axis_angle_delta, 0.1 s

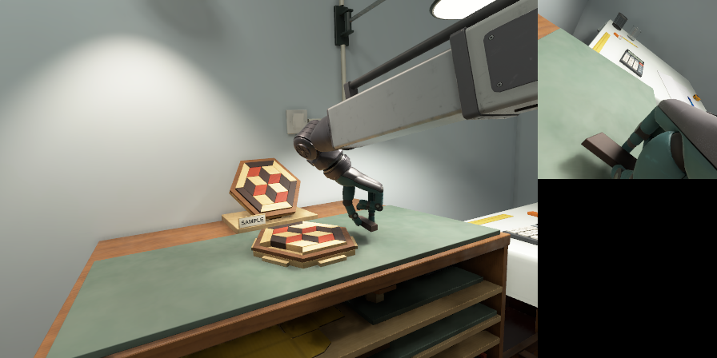R 672 -190 885, -2 -4 -100, -49 -87 5, 1, tips 15 33 122, 15 65 123, 6 34 82, -8 30 74, -17 31 65. Base. Camera 269 353 1077, 82 -56 -13, -57 -82 -6

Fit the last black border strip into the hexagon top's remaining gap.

position: 0.5 3.4 1.1; rotation: 0.00 0.00 1.00 8.5; gripper: 0.0; thumb: 0.1 1.0 -0.4; index: 0.1 -1.1 -0.2; middle: 0.0 -0.1 -0.4; ring: 0.0 -0.1 -0.4; little: 0.1 -0.1 -0.4
base: 0.0 0.0 0.0
